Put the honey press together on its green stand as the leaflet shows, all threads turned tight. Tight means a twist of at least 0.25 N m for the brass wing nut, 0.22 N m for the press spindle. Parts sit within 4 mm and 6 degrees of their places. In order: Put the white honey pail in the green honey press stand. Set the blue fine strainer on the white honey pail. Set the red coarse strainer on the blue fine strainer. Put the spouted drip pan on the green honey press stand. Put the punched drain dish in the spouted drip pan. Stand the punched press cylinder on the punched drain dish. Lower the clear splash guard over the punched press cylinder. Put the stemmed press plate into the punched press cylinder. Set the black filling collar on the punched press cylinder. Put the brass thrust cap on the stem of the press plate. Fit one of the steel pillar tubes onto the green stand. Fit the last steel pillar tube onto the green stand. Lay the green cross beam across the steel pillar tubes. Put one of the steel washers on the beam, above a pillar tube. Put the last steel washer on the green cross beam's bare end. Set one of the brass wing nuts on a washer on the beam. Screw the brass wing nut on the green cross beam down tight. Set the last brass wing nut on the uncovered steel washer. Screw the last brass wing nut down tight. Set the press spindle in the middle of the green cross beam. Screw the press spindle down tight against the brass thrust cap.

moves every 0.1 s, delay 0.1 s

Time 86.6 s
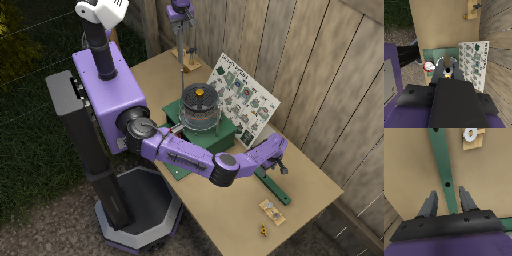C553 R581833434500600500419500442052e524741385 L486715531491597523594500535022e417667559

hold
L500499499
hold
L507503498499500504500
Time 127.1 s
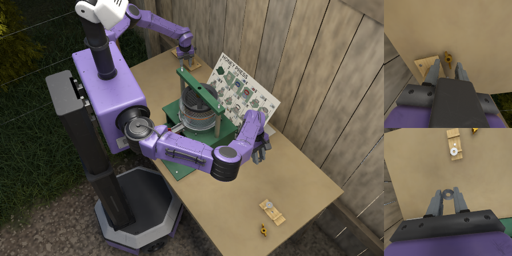C553 R568810441519595474418500443028e525727385 L488841614500600500402500480040e425737588

R474463558504500503500e508483528
R473464557504500503500e508484532
R470464555504500504500e506483531
R468463554505500504500e504482530
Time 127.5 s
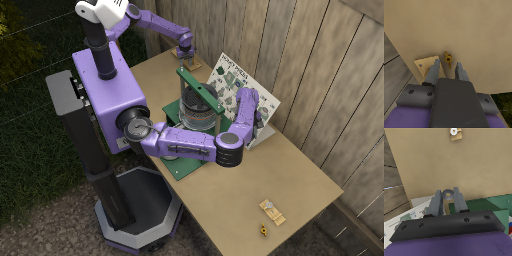C553 R561799458516596478418500443028e527723392 L488841614500600500402500480040e425737588

R466463551505500504500e502480529
R464461550505499503500e501481530
R463461549504499503500
R461462548504500503500
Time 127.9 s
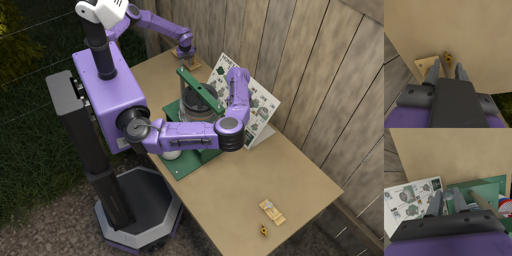C553 R549787476512598483418500443028e529716403 L488841614500600500402500480040e425737588

R460463547505500504500e496480533
R458464546505500504500e494480532
R456465545505500503500e492481533
R453467544504500503500e490481534
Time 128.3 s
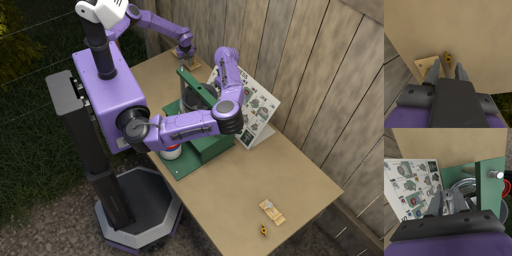C553 R533772494508599489418500443028e527707417 L488841614500600500402500480040e425737588

R449469542504500503500e489482533
R446472541505500504500e487483533
R445474540505500504500e486484532
R444476538505500504500e484485533
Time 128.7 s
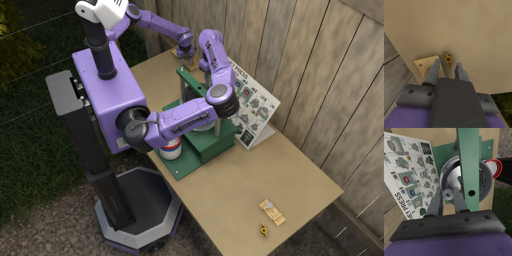C553 R515762508504600494418500443028e522701428 L488841614500600500402500480040e425737588

R443476538505499503500e482486533
R443476537505499503500e479486534
R446478535504500503500e478488533
R454481530e479490529
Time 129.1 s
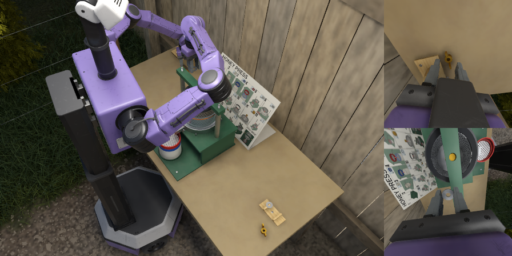C553 R499755520501600498418500442028e517697437 L488841614500600500402500480040e425737588

R467487521
hold
R494497504
hold
